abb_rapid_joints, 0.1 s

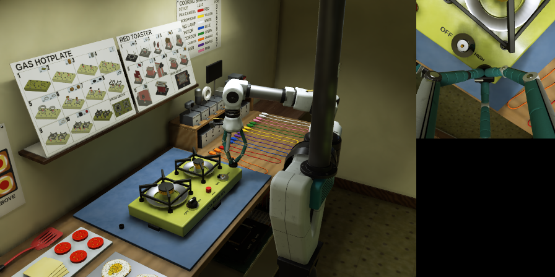R joints 92 79 -81 106 -89 98 -72, 439 -395 128, 0 -1 -100, 15 -99 1, 9, tips 0 -10 198, 6 1 198, -15 7 200. Torso joints 342. Base. Camera -216 832 914, 48 -76 -44, -85 -53 -1
MoveAbsJ [91.6,79.2,-81.1,105.6,-88.7,98.0,-72.3], vmax, fine, tool0;
g_MoveTo 8.6;
Set_thumb [0.0,-9.6,198.3];
Set_index [6.0,0.9,198.4];
Set_middle [-14.7,7.3,199.8];
Set_torso [342.4];
Set_base [0.0,0.0,0.0];

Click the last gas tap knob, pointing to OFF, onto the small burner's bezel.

MoveAbsJ [91.0,73.5,-80.5,107.7,-88.2,97.8,-32.9], vmax, fine, tool0;
g_MoveTo 0.0;
Set_thumb [0.0,-7.1,197.5];
Set_index [0.2,0.7,197.2];
Set_middle [-5.7,3.4,197.1];
Set_base [0.1,-0.1,0.0];
